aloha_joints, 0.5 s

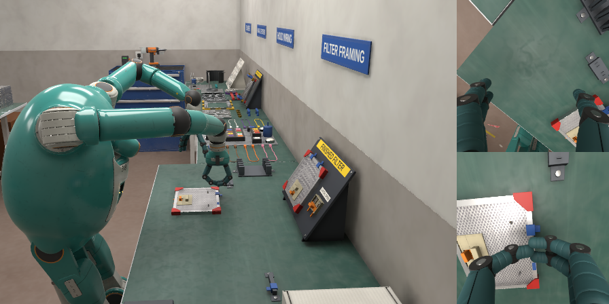R joints 104 0 -95 49 -77 72 -110, 465 158 52, 1 0 -100, 100 -4 1, 0, tips 0 -7 128, 12 2 130, -12 3 129. L joints 80 99 -85 115 -84 69 -12, 370 418 111, -1 0 -100, 71 -71 -1, 126, tips 0 75 145, 12 -74 146, -12 -74 147. Torso joints 474. Base. Camera 410 -1377 676, 6 95 -30, 100 -6 0
[1.401, 1.736, -1.480, 2.014, -1.470, 1.203, -0.212, 1.00, 0.000, 0.075, 0.145, 0.012, -0.074, 0.146, -0.012, -0.074, 0.147, 1.821, -0.004, -1.652, 0.848, -1.347, 1.264, -1.922, 0.00, 0.000, -0.007, 0.128, 0.012, 0.002, 0.130, -0.012, 0.003, 0.129, 0.474, 0.000, 0.000, 0.000]

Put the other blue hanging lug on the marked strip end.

[1.402, 1.736, -1.480, 2.015, -1.470, 1.204, -0.211, 1.00, 0.000, 0.075, 0.145, 0.012, -0.074, 0.147, -0.012, -0.074, 0.147, 1.830, 0.268, -1.734, 1.161, -1.326, 1.172, -1.458, 0.17, 0.000, -0.020, 0.130, 0.012, 0.019, 0.131, -0.012, 0.019, 0.131, 0.474, 0.000, 0.000, 0.000]
